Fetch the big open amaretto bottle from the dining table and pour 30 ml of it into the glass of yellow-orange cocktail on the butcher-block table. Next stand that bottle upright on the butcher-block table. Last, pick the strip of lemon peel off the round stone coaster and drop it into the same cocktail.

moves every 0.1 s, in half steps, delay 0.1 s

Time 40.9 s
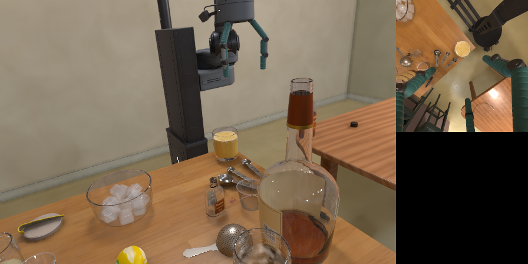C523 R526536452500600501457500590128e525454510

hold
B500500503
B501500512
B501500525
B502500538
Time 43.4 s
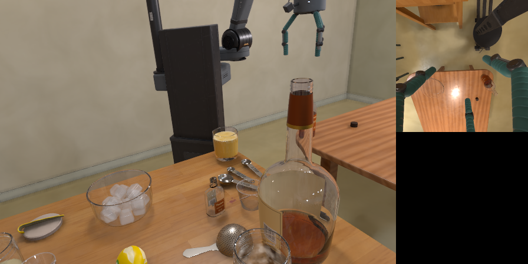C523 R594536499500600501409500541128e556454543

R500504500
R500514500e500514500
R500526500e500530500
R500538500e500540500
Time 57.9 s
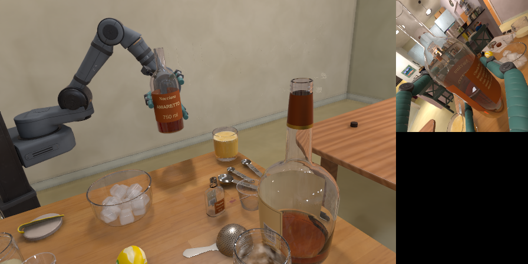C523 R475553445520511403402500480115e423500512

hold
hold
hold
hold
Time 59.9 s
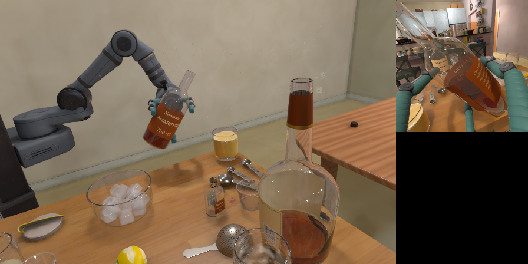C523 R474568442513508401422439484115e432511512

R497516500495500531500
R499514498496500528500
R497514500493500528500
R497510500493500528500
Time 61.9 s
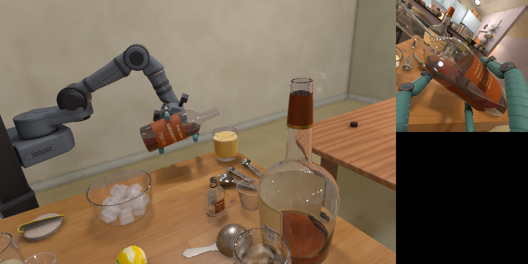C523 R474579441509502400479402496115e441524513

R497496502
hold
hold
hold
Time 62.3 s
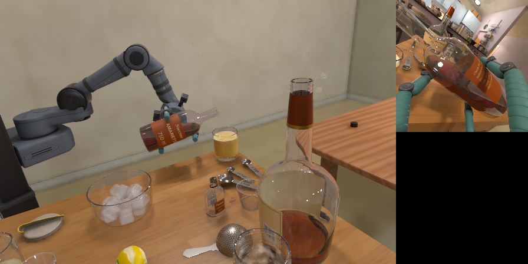C523 R473579441509502400479402496115e441524513

hold
R500496500500500503500
R498496501499500506500
R497498500499500506500
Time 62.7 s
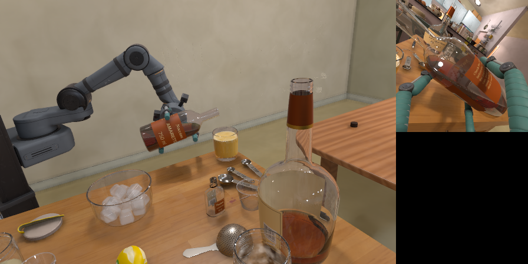C523 R474579441509502400481402496115e441524513

R498498501499500506500
R498498501499500506500
R498498501500500507500
R498498501499500508500
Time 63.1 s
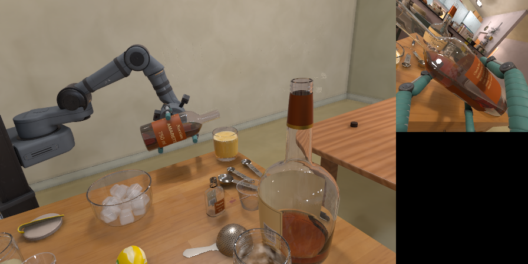C523 R473580442509502400485401497115e441525513

R498498501498500507500
R498498501498500507500
R498498501499500506500
R498498501499500506500
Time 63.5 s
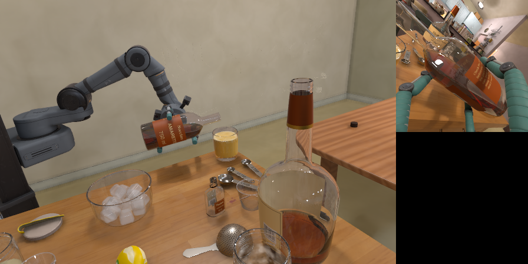C523 R473580442509501400490400498115e441525513

R498498501499500506500
R498496501499500506500
R498496501499500506500
R497496500499500506500
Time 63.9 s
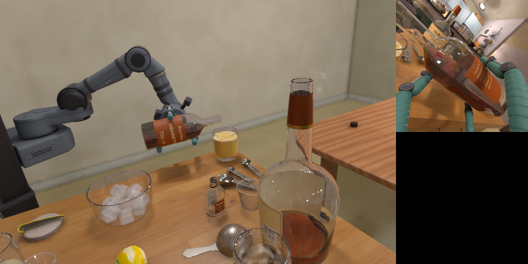C523 R473580442509501400494400499115e442526513

hold
R499496498500500503500
hold
hold
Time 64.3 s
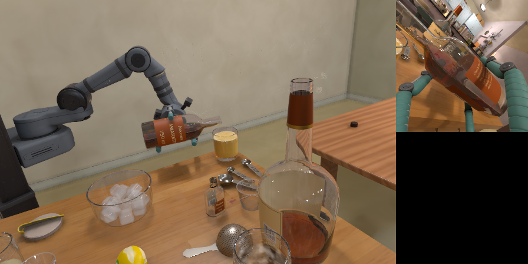C523 R473580442509500400497400499115e442526513

hold
hold
hold
hold
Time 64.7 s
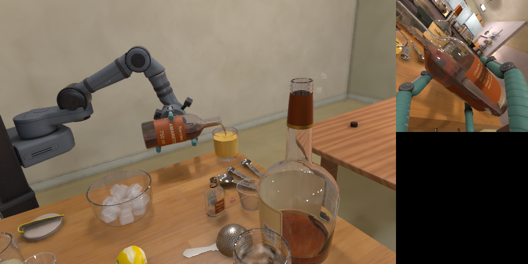C523 R473580442509500400497400499115e442526513

hold
R498496501
hold
hold
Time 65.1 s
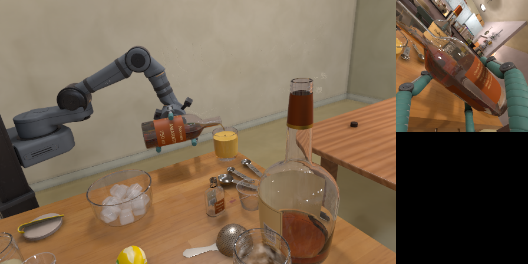C523 R473580442509500400497400499115e442526513

hold
hold
hold
hold
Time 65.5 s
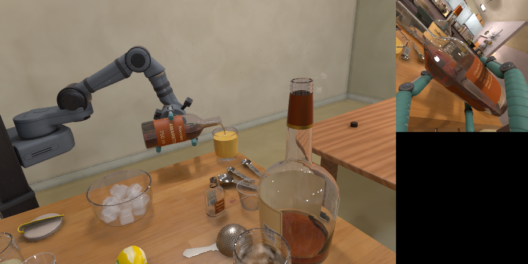C523 R473580442509500400497400499115e442526513

hold
hold
hold
hold
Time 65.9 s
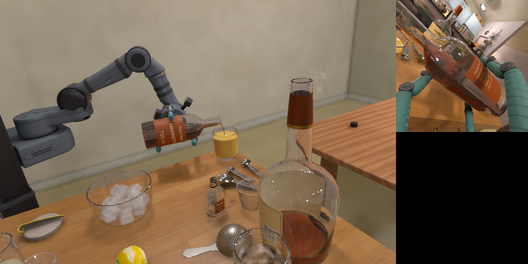C523 R473580442509500400497400499115e442526513

hold
hold
hold
hold
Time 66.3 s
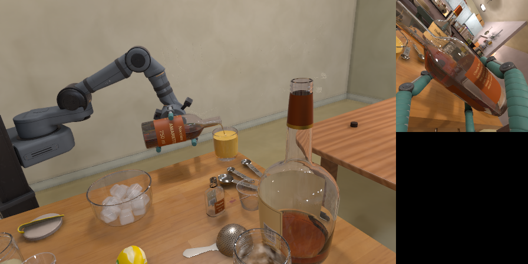C523 R473580442509500400497400499115e442526513

hold
hold
hold
hold
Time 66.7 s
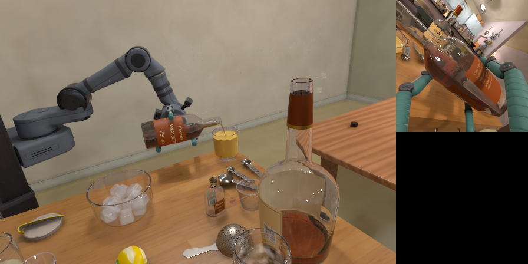C523 R473580442509500400497400499115e442526513

hold
hold
hold
hold
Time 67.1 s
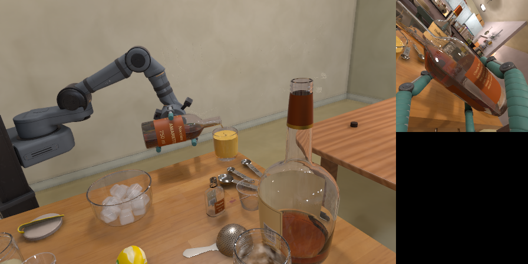C523 R473580442509500400497400499115e442526513

hold
hold
hold
hold
